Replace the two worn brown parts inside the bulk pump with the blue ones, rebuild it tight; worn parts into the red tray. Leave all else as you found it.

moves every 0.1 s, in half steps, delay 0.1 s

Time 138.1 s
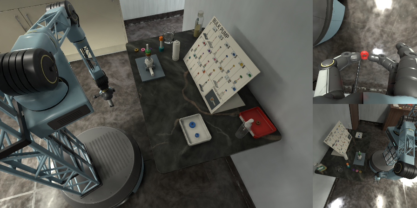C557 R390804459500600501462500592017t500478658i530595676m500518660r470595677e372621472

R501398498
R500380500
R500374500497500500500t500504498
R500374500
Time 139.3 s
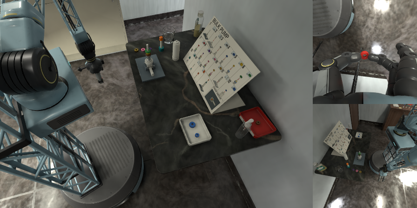C557 R390727459500600500462500592017t500478658i530595676m500518661r470595677e380542460

R501390498
R500388500
R500388500
R500388500
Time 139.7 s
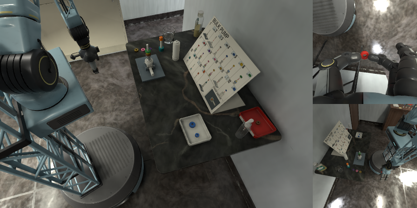C557 R390703459501600500462500592017t500478658i530595676m500518661r470595677e390518445

R503388497
R505386497499502502500
R518388492499506502500
R534394485499512502500
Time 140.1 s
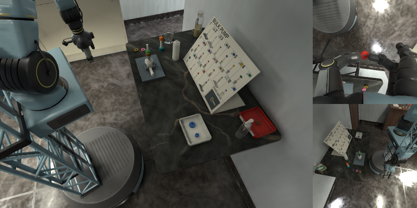C557 R392678458501600501464500593017t500478658i530595676m500518661r470595677e402499423

R552404474500518500500
R574418464500526500500
R592436455498532499500
R604454450498536499500m500493497
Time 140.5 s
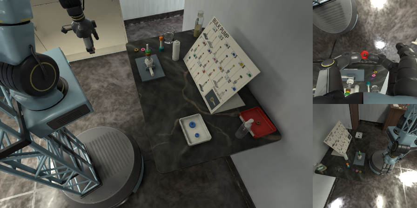C557 R407660451502600501481499598016t500479657i530595676m500517660r470595677e410487399

R606466449500536500500
R607470447501536498500
R608472446501536498500
R608472446501538498500
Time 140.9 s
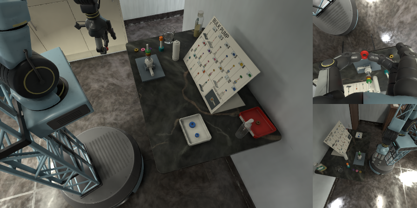C557 R430653439502600502509498600015t500479658i530595676m500517661r470595677e414482384

R610472447501538496500
R608472448501536496500
R607476447503536497500
R610484447503538497500
